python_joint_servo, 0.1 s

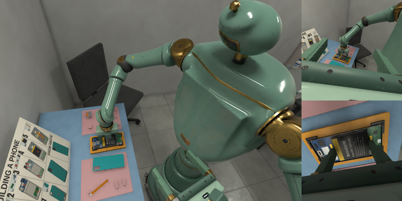R joints 57 49 -93 88 85 -70 -9, 407 -294 30, -1 1 -100, -97 26 1, 78. L joints 21 54 -12 128 -70 65 -76, 346 128 455, 3 -99 -10, -99 -2 -10, 110. Torso joints 432. Base. Camera 542 258 898, -41 -58 -70, -86 50 9
right.servo_j([0.993, 0.848, -1.622, 1.536, 1.479, -1.230, -0.156])
right.gripper.move(0.078)
left.servo_j([0.362, 0.935, -0.213, 2.227, -1.228, 1.140, -1.323])
left.gripper.move(0.110)
torso.move(0.432)
base.move(0.000, 0.000, 0.000)

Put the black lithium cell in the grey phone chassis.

right.servo_j([0.989, 0.846, -1.623, 1.534, 1.474, -1.226, -0.155])
right.gripper.move(0.074)
